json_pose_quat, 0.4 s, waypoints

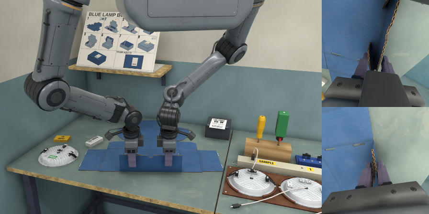R 226 -54 54, 10 -3 -99, -95 29 -11, 17. L 270 82 55, 11 -4 -99, -96 27 -12, 36. Base. Camera -749 290 687, 89 -28 -36, -30 -95 1
{"right": {"position": [0.226, -0.054, 0.054], "rotation": [0.033, -0.596, 0.801, -0.041], "gripper": 0.017}, "left": {"position": [0.270, 0.082, 0.055], "rotation": [0.033, -0.602, 0.796, -0.048], "gripper": 0.036}, "base": [0.000, 0.000, 0.000]}

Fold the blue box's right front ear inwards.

{"right": {"position": [0.226, -0.054, 0.053], "rotation": [0.032, -0.598, 0.800, -0.041], "gripper": 0.015}, "left": {"position": [0.270, 0.086, 0.058], "rotation": [0.034, -0.602, 0.797, -0.044], "gripper": 0.065}}
